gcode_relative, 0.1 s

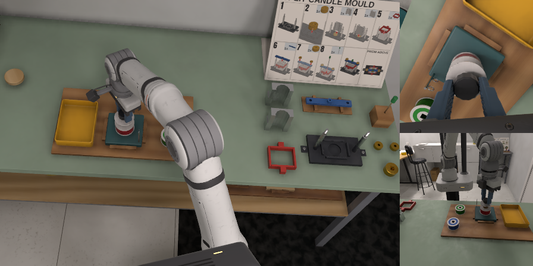R 602 225 913, 0 0 -100, 89 46 1, 33. Camera -159 242 2084, 49 -17 -85, -15 -98 11

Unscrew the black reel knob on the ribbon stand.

G91 G1 X0.0 Y0.0 Z0.0 A-0.1 B-0.1 C12.3 S0.0
